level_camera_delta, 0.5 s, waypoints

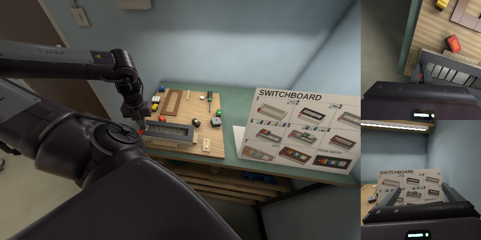R 443 220 80, 36 7 93, 93 -11 -35, 110. L -177 426 365, 0 100 0, 100 0 6, 8. Base. Head 50 47. Camera 1366, 0 73 68, 100 0 0

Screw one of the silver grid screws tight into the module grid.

R500500501500500500500 L500501500500634500492 B500500500
